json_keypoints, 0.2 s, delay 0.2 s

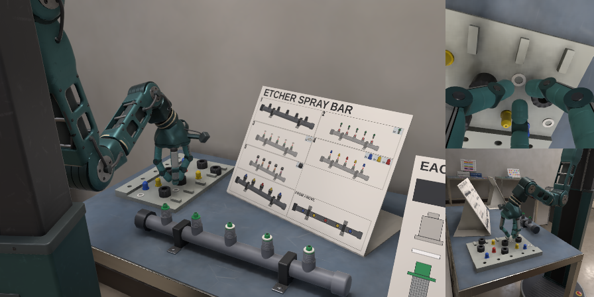R 443 -107 52, -4 3 -100, -76 65 5, 15, tips 0 -16 152, 14 8 153, -13 8 153. Base. Camera -610 -416 556, 92 15 -37, 14 -99 -6
{"arm": {"points": [448.2, -110.8, 172.2, 456.5, -118.3, 51.5, 430.2, -95.6, 53.3], "thumb": [0.0, -15.9, 152.3], "index": [13.7, 7.9, 152.7], "middle": [-13.4, 7.7, 152.6]}, "base": [0.0, 0.0, 0.000]}

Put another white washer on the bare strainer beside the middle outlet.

{"arm": {"points": [447.4, -109.7, 148.1, 455.7, -117.2, 27.3, 429.2, -94.3, 29.2], "thumb": [0.0, -15.7, 151.9], "index": [13.2, 8.2, 151.9], "middle": [-13.5, 7.8, 153.4]}, "base": [0.1, 0.1, 0.000]}
